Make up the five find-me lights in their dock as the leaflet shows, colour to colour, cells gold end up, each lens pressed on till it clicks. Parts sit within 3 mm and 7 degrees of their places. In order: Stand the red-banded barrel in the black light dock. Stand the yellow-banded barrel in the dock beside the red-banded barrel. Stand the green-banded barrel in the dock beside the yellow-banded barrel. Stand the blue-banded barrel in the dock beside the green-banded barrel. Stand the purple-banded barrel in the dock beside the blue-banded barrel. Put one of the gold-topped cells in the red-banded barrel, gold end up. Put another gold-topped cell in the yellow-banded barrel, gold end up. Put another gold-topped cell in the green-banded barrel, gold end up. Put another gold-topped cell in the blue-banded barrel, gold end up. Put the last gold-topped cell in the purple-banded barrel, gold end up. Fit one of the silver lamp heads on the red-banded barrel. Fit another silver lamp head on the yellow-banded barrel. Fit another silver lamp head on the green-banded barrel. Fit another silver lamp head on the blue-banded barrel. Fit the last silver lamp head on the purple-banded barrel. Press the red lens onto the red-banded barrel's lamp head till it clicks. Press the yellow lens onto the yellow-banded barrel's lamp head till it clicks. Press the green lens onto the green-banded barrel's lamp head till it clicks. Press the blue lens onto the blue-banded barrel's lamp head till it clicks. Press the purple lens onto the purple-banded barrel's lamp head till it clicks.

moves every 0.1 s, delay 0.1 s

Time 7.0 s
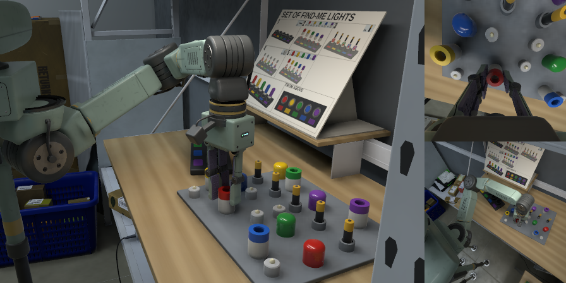C519 R505580415500600500567500426030e470535497

R500491500
R500481500
R500469502
R499462507
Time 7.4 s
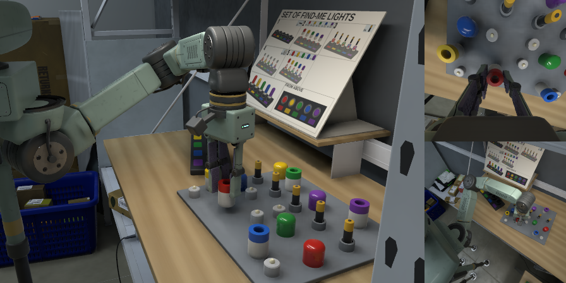C519 R505575415500600500567500426030e470533497

R498466523e484488509
R498476539e477496521
R497488552
R497495556
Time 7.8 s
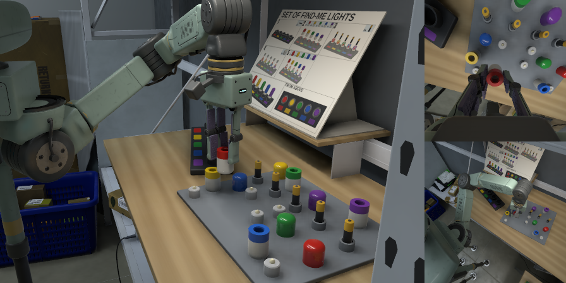C519 R504562430500600499567499426030e461530504

R497498556
R497498558e468512528
R496498559e459501525
R496498558e459499521
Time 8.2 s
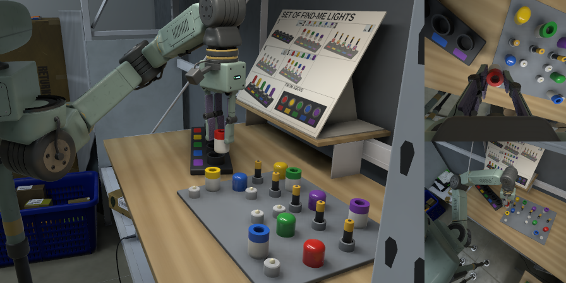C519 R503561453500600499567499426030e447535516

R496497556e460497517
R497498557e461497514
R497498558e464498512
R496498557e465495508
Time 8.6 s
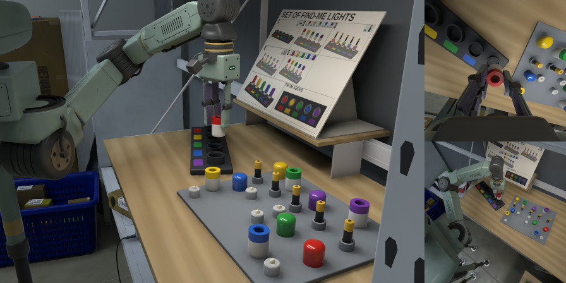C519 R501560476500600499567500426030e431534522

R497498558e469497506
R496497557e476502506
R497498557e479500504
R497498558e479494501
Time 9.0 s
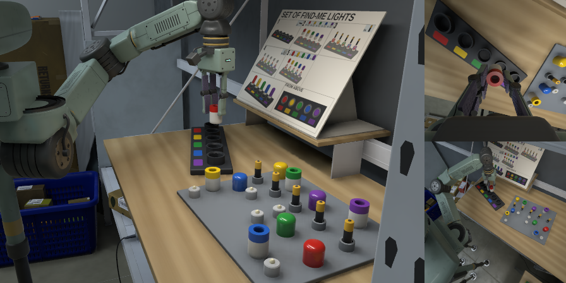C519 R500559500500600499567500426030e420534524

R496497556e484496500
R497497556e490502502
R497499555e496506503
R497501553e498505502
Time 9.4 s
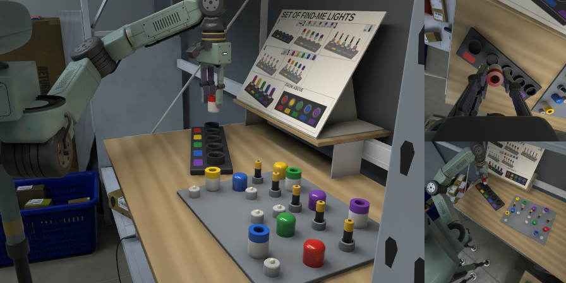C519 R498558520500600499567500426030e416533525

R498509540
R499516525
R500516511
R501511504
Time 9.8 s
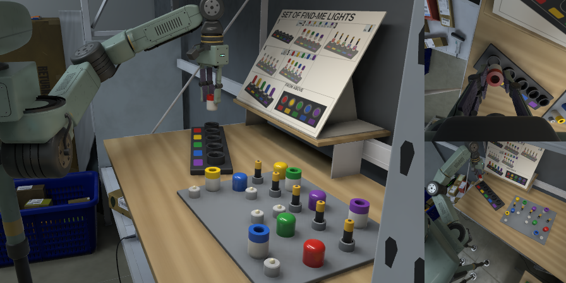C519 R497563535500600500567500426030e415537526

R501507500
R500505500
hold
hold
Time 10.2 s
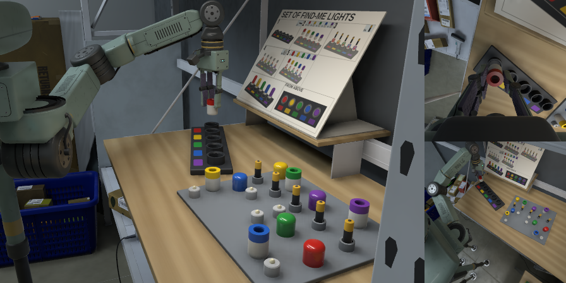C519 R497565535500600500567500426030e414539527

hold
R499505499e496499500
R498511499e492498500
R498516499e491498500
R499517500e492500500
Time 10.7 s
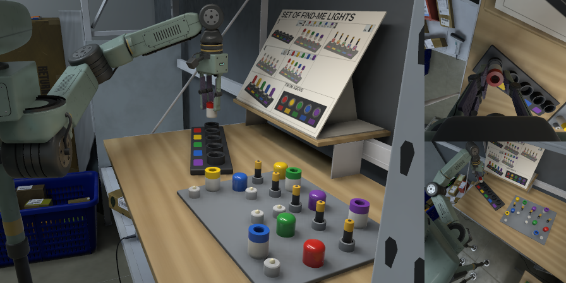C519 R497569535500600500567500426030e412538527

R499516500
R500512500
R500511500
R500512500
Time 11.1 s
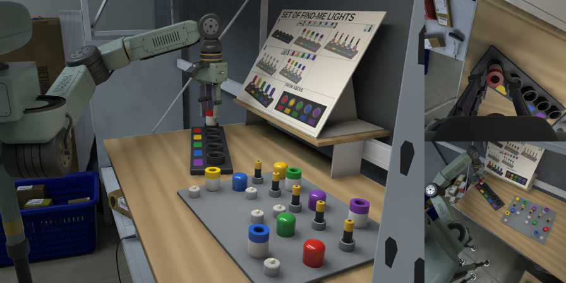C519 R497575535500600500567500426030e411540528

R500510500
R500507500
R500504500
hold
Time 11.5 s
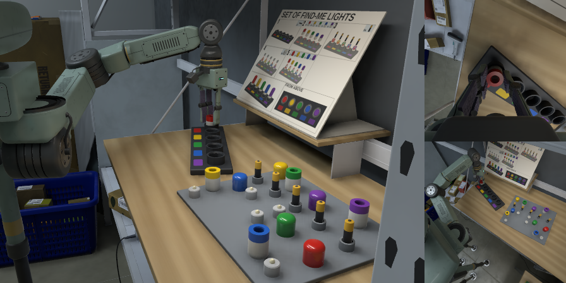C519 R497578535500600500567500426030e410541528

hold
R500501500500500500515
R500501500500500500513
hold
hold
